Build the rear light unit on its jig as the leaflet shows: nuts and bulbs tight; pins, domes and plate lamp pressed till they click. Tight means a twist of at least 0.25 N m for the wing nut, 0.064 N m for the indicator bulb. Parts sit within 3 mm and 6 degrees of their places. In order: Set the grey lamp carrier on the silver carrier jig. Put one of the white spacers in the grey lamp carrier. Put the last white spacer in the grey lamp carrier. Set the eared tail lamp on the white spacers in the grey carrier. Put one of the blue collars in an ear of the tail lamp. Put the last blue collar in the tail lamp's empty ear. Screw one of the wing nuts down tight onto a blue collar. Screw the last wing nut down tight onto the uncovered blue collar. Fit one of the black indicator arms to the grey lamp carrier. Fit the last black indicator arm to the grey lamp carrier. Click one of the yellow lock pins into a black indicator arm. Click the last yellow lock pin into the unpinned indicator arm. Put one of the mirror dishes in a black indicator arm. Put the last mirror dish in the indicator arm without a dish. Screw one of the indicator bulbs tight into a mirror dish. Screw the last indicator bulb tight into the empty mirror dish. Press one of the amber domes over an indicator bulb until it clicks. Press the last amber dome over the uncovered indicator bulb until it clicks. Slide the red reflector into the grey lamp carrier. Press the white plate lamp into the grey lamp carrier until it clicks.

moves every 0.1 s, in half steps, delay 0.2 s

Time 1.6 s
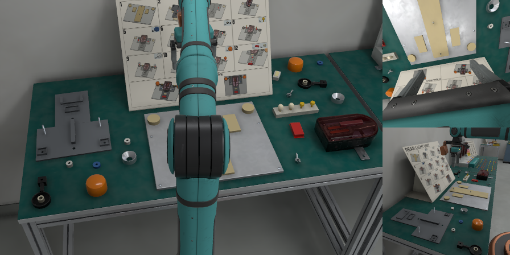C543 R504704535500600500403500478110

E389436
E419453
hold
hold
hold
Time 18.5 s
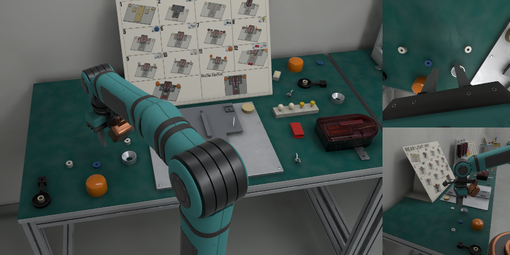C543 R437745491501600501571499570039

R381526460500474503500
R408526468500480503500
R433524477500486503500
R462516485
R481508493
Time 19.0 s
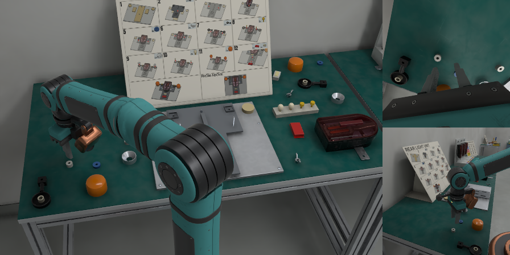C543 R411750483501600500557499582039

hold
R499498498500498500500
hold
hold
hold
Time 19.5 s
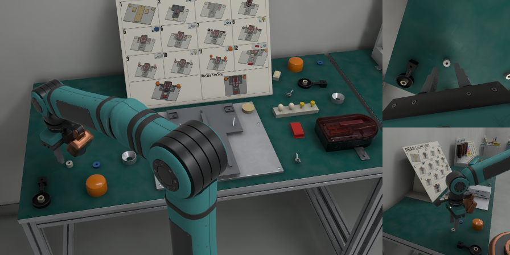C543 R406752482500600500555500584039

hold
hold
R506498498
hold
hold
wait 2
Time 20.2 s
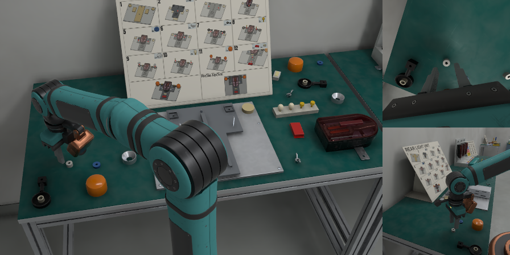C543 R407752482500600500554500584039

R503510501
R501524502
R501538502
R502544499
R502540499
R502530499
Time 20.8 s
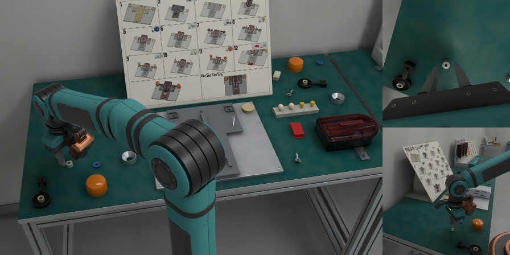C543 R407757482501600500554500584039

R502518499
hold
hold
R502498499500500500478
hold
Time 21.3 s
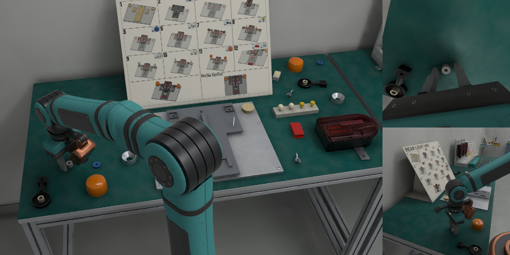C543 R407762482500600500554500584039

R502498499
R502498499501500502497
hold
hold
hold
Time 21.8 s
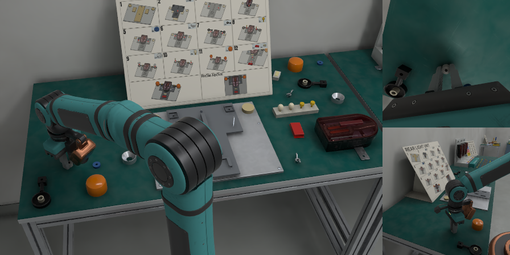C543 R407762482500600500554500584018

hold
R506474498
R513448501
R535418511
R561402520
R592406532
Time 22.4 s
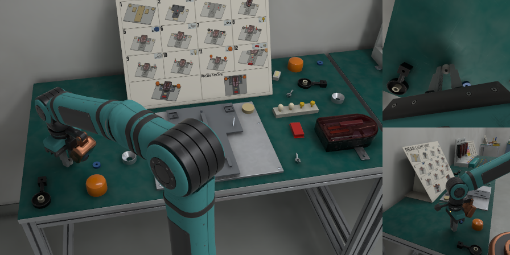C543 R408758482500600501554500584018

R614422541
R632444546499500498500
R638460549
R644472551
R645482552
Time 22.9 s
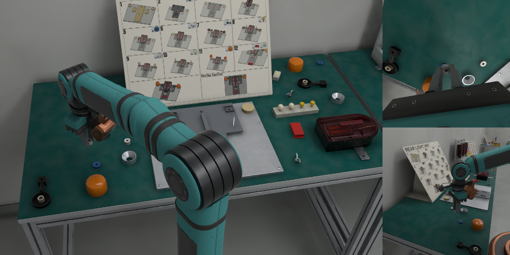C543 R427742490499600500554501584018

R647488551
R647490551
R646492551
R646494551
R648498553
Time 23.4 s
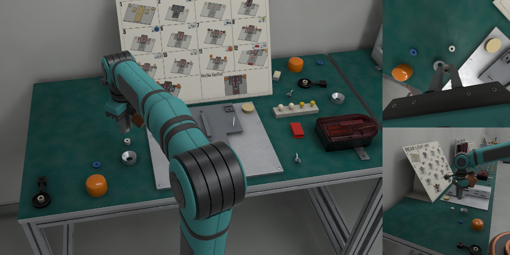C543 R455739500499600499554501584018

R645504552
R635510549
R622518543
R597522533
R570522524
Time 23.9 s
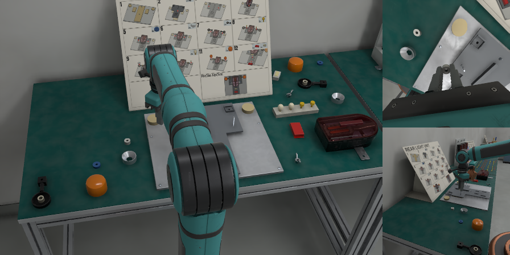C543 R482739510499600499554501584018

R542516514
hold
hold
R502500499
hold
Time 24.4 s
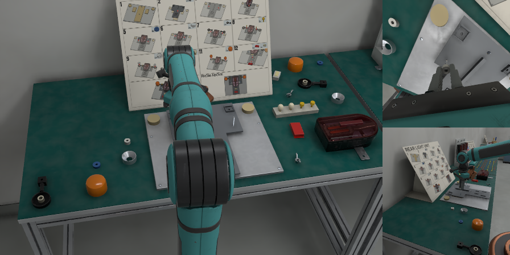C543 R493743514500600500554500584018

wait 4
R498498497
hold
hold
R499498498
hold
hold
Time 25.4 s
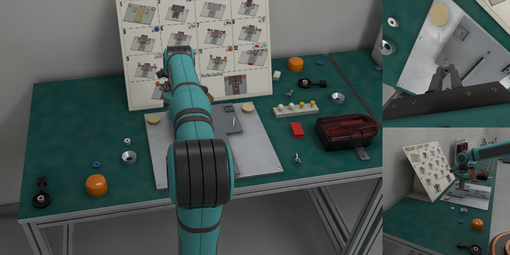C543 R493743514500600500554500584018

R500506500
R500514500
R500522500
R501526497
R501538497
R501550497
R499552498
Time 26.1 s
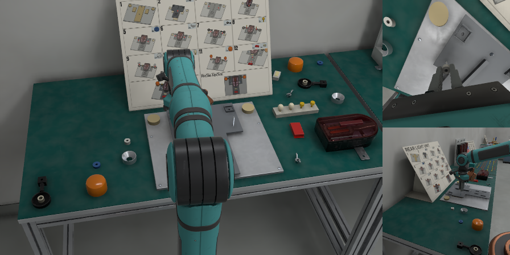C543 R493747514500600500554500584018

R501544497
R499526498
hold
hold
hold
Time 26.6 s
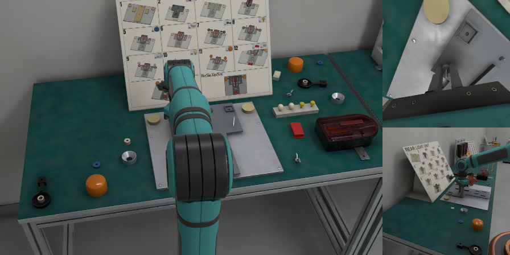C543 R493755514500600500554500584018

hold
R501498497500500500514
hold
hold
hold
hold
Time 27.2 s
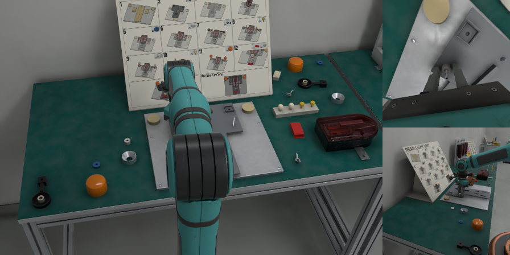C543 R493756514500600500554500584032

hold
R499478498
R494456499
R483428496
R465416494
R439428489
R415454486500500500506
R393488481
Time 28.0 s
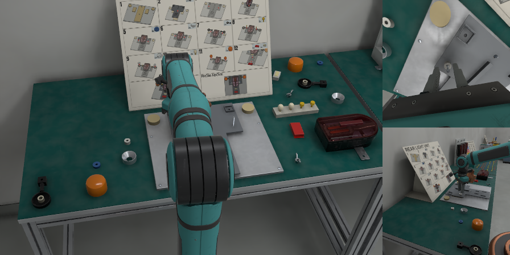C543 R491747514500600500554500584032

R380514479
R374532478
R374540478
R382542478
R395538481
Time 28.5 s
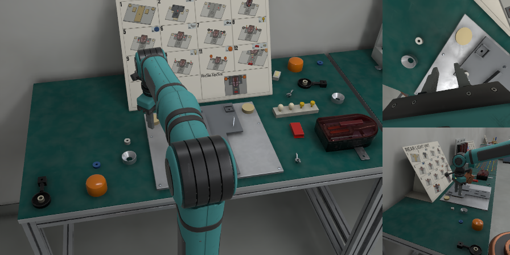C543 R471744511501600500554500584038

R418530484
R440522488
R464512492
hold
hold
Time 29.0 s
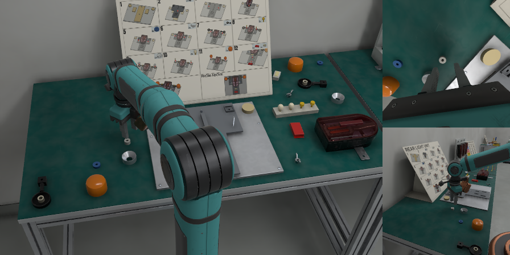C543 R452752508501600500554500584038

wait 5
R502498499
hold
R503498498
hold
hold
hold
R500512500
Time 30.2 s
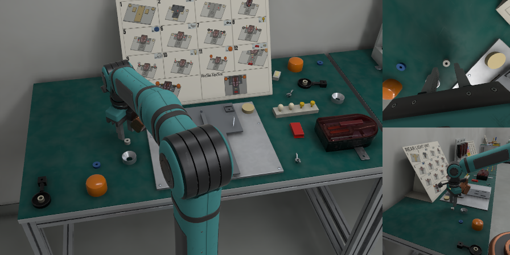C543 R450752507500600500554500584038

R500526500
R500540500
R502544499
R502540499
R502530499
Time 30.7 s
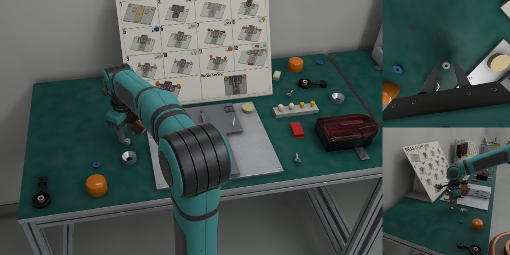C543 R450757508500600500554500584038

R501518497
R501508497
hold
R502498499501500502478
hold
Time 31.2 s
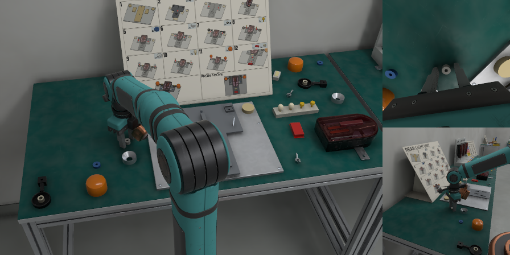C543 R450762508500600500554500584038

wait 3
R501498497500500500496
hold
hold
R504474500
R511450502
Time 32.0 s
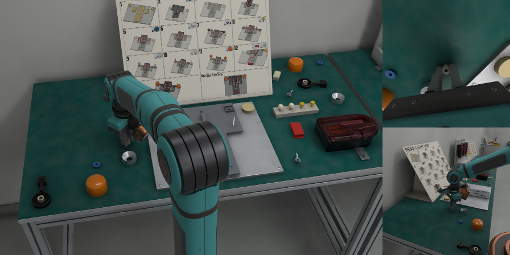C543 R450762507500600500554500584019

R534420505
R560406509
R592408515
R616422518
R632442520
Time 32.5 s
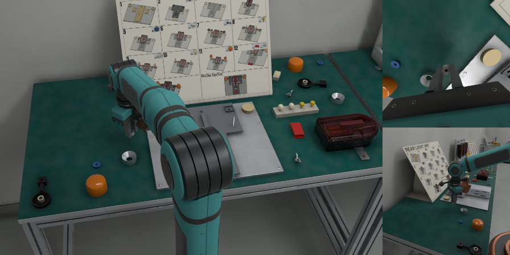C543 R455750509499600500554500584019

R642460521
R647472522
R650482523
R651486525
R651490525
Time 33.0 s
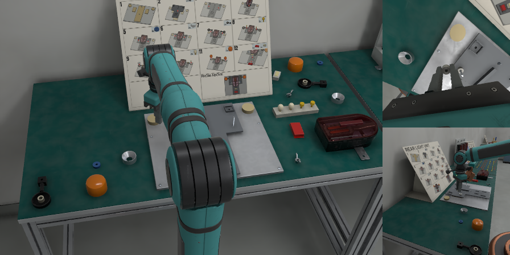C543 R481741513499600500554501584019

R651492525
R650494523
R650498523
R650502523
R640512522
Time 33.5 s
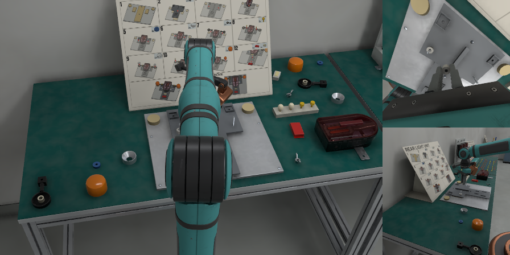C543 R510739518499600500554501584019

R626518519
R598522516
R570522510
R541516505
hold
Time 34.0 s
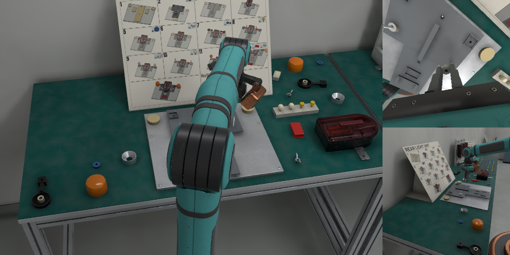C543 R535742522499600500554501584019

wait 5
R499498498
hold
R496498498
hold
hold
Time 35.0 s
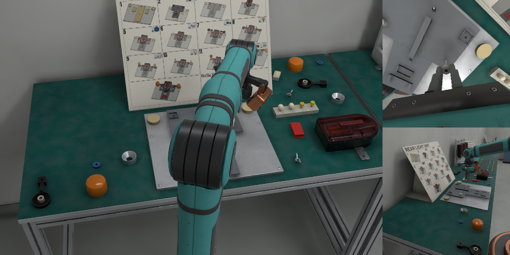C543 R539743523500600500554500584019

hold
hold
R499504498
R499512498
R499520498
R499528498
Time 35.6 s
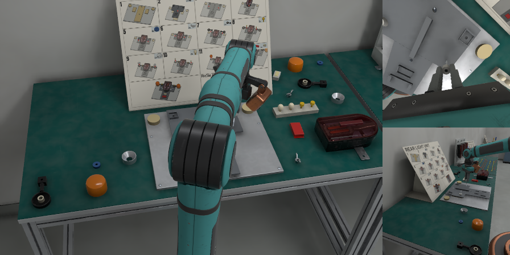C543 R538744523500600500554500584019

R500540496
R500552496
R499552498
R499542498
R499526498
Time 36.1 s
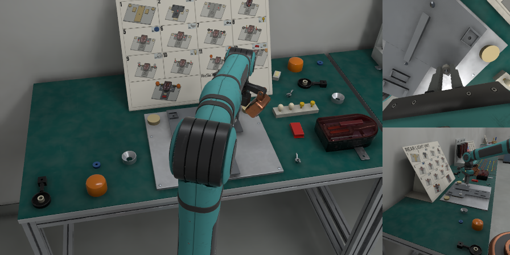C543 R539751523500600500554500584019

hold
hold
hold
hold
R499498498500500500513
hold
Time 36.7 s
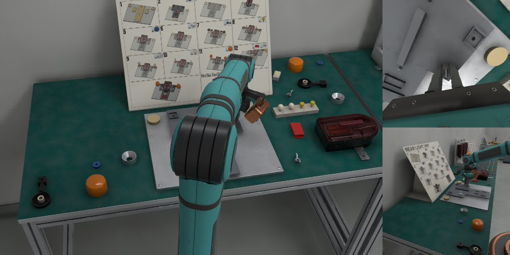C543 R539756523500600500554500584019

hold
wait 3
R501474497
R505448497
R523416495502496499500
R543396494500490500500
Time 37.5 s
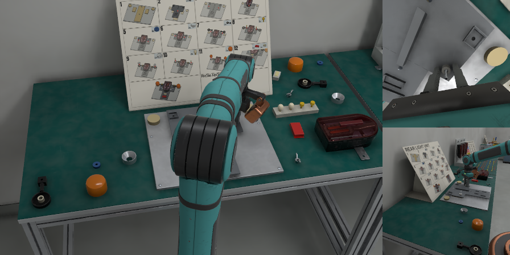C543 R539756523500600500554500584032

R573394492500484500500
R597404490500478500513
R618424489500474500500
R630440488499472498500
R639458487499470498500
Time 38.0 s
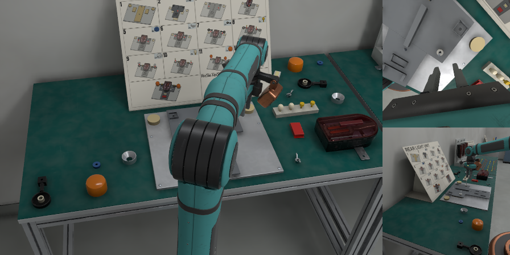C543 R548738522499600500548500588040

R642470485499468498500
R645482485499468498500
R647490484499468498500
R648496485499468498500
R648498483502468500500
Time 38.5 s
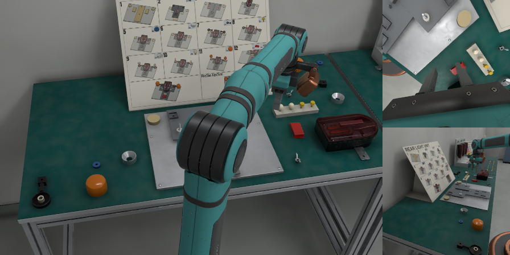C543 R575729520499600500529500596045

R648502484502468500500
R647504484502468498500
R647508485500468498500
R645512485500468498500
R636516486500470498500
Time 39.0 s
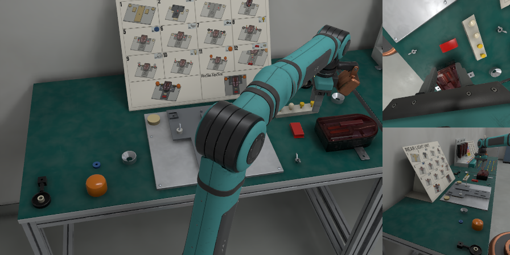C543 R604729517499600500507500600045

R620522488500474498500
R593524489500480498500
R565522492500486498500
R537514494500490498500
R519506497
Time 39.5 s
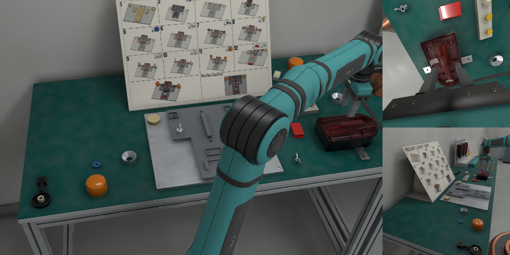C543 R630733515499600500488500599045

hold
hold
hold
hold
hold
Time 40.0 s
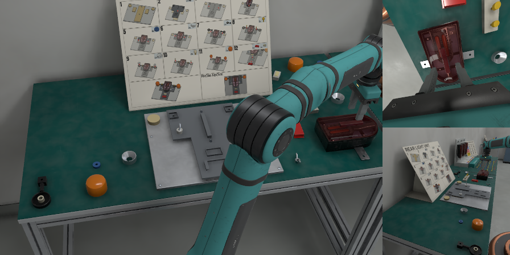C543 R635735515500600500484500599045

R497512495
R495528495
R495546495
R497552495
R499548496
R498536498
R498520498
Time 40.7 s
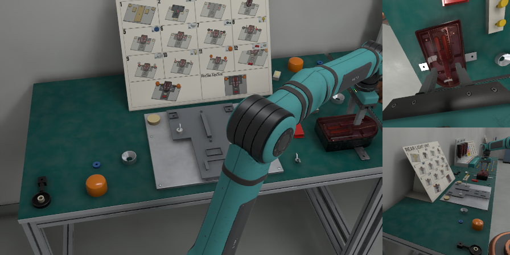C543 R634741514500600500484500599045

hold
hold
R498498498500500500460
R498498498500500500460
R498498498500500500460
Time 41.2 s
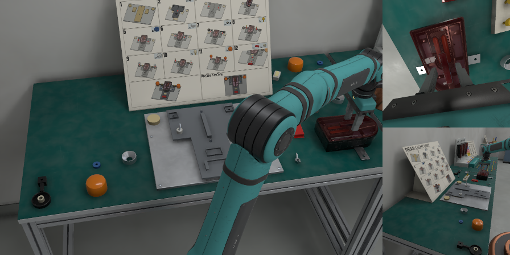C543 R634746514500600500484500599045

hold
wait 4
R496476497500502500500
R488454498500506500500
R465424500500514500500
R441406505500524500500
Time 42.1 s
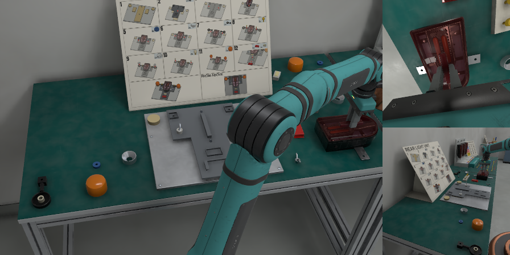C543 R634746514500600500484500599016

R412406508500536500500
R391416509500544500500
R375434510500550500500
R366448512500554500500
R360462512500556500500
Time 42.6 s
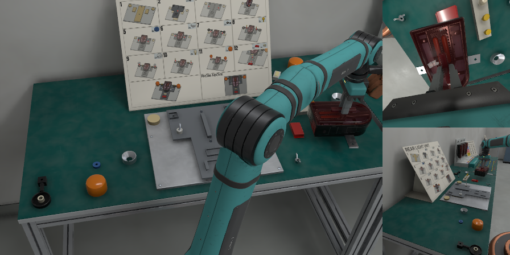C543 R623731516500600500501500600016

R358470513500558502500
R357478512500558502500
R357484513501558502500
R356488513500558500500
R354492514500560500500
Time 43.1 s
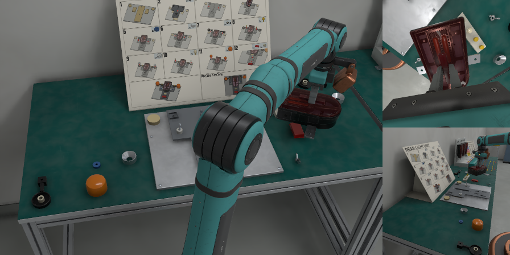C543 R596724518500600500539500592016

R355492513500560500500
R355496513501560502500
R353496512501558501500
R355500513501558501500
R355500513502558501500
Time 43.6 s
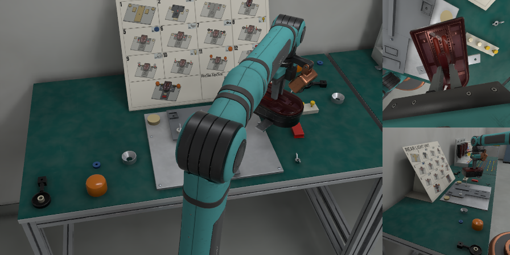C543 R568723521501600500572500569016

R357504513502558501500
R367510511499554502500
R380514510499548502500
R407518507499536502500
R436520505501526503500
